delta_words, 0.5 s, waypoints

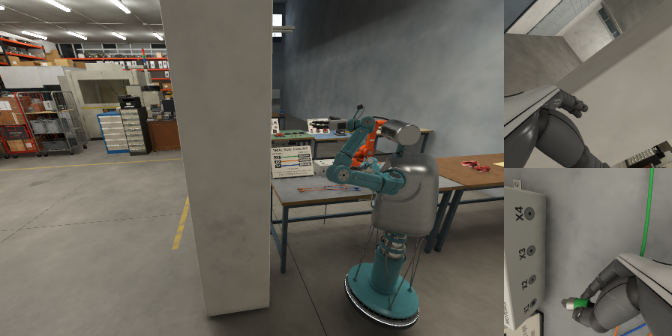R 858 739 1790, -89 10 44, 15 99 7, 4, tips 15 34 124, 16 60 125, 6 45 62. L 386 185 1171, -42 -6 90, 90 -18 40, 96, tips 15 12 123, 21 -106 124, 4 -106 125. Base. Camera 850, -1 36 93, 100 2 0

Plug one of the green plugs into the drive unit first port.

R left 38 up 13 away 9 tipnear 7 cw 20 tipleft 18 close 4t501512496i502487496m500500500 L right 0 B500501500
